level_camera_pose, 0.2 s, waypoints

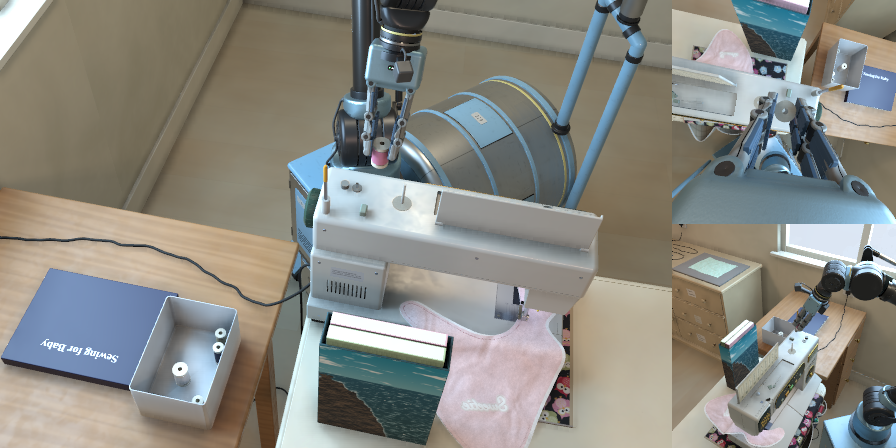R 102 870 860, -10 91 -40, -97 -1 23, 27. Camera 1301, 2 78 62, 100 -3 0
R526718465490591460403499523027

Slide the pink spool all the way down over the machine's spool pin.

R535721462495591459401501514015
